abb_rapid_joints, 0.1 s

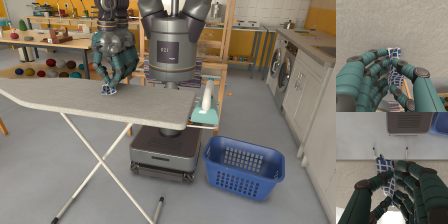R joints -4 41 -3 126 -57 25 -33, 519 -176 957, -1 -4 -100, 1 100 -4, 0, tips 0 -10 228, 37 28 235, 0 18 234, -37 28 234. L joints -31 64 -6 89 -17 38 132, 652 -181 957, 0 -4 -100, 0 -100 4, 0, tips 0 13 230, 37 -28 235, 0 -16 235, -37 -28 234. Torso joints 241. Camera 1642 345 1340, -87 -19 -46, -23 97 3
T_ROB_R: MoveAbsJ [-3.6,40.5,-2.8,126.3,-57.2,24.9,-33.3], vmax, fine, tool0;
T_ROB_R: g_MoveTo 0.0;
T_ROB_R: Set_thumb [0.0,-9.8,228.1];
T_ROB_R: Set_index [36.8,28.0,234.5];
T_ROB_R: Set_middle [0.0,17.9,234.1];
T_ROB_R: Set_ring [-36.8,28.4,234.2];
T_ROB_L: MoveAbsJ [-30.9,63.6,-5.9,88.5,-16.7,37.5,132.0], vmax, fine, tool0;
T_ROB_L: g_MoveTo 0.0;
T_ROB_L: Set_thumb [0.0,12.5,229.5];
T_ROB_L: Set_index [36.8,-28.4,234.6];
T_ROB_L: Set_middle [0.0,-15.5,235.0];
T_ROB_L: Set_ring [-36.8,-28.3,234.5];
Set_torso [240.5];

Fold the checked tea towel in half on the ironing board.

T_ROB_R: MoveAbsJ [-8.9,44.4,-5.6,125.6,-60.0,23.7,-26.6], vmax, fine, tool0;
T_ROB_R: Set_thumb [0.0,-1.9,224.6];
T_ROB_R: Set_index [36.9,28.4,234.7];
T_ROB_R: Set_middle [0.0,3.6,227.4];
T_ROB_R: Set_ring [-36.9,27.7,234.2];
T_ROB_L: MoveAbsJ [-27.9,63.3,-5.3,91.2,-17.3,33.6,130.2], vmax, fine, tool0;
T_ROB_L: Set_thumb [0.0,1.5,224.5];
T_ROB_L: Set_index [36.9,-28.7,234.7];
T_ROB_L: Set_middle [0.0,-2.1,229.8];
T_ROB_L: Set_ring [-36.9,-27.7,234.7];
Set_torso [241.6];
